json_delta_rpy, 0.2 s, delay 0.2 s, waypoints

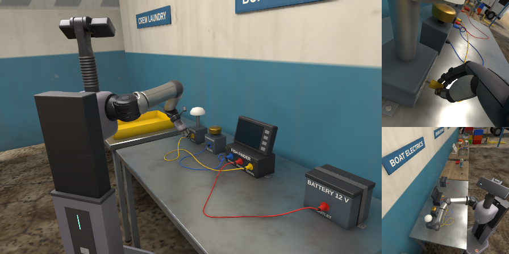R 520 -255 871, 31 -26 -92, -77 -63 -8, 8, tips 12 29 105, 19 49 105, 5 49 105, -9 36 47. Base. Camera -916 -814 1433, 89 33 -31, 34 -94 -5

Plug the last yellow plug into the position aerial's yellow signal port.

{"arm": {"position": {"x": 8.1, "y": -4.0, "z": 0.8}, "rotation": {"roll": -0.1, "pitch": -0.2, "yaw": -0.1}, "grip": 0.00, "thumb": {"thumb_x": 5.0, "thumb_y": 32.1, "thumb_z": -17.1}, "index": {"index_x": -2.0, "index_y": -14.0, "index_z": -6.0}, "middle": {"middle_x": -0.8, "middle_y": -15.4, "middle_z": -8.2}, "ring": {"ring_x": 0.0, "ring_y": 0.0, "ring_z": -0.1}}, "base": {"forward": 0.2, "left": 0.8, "turn_left": 0.1}}
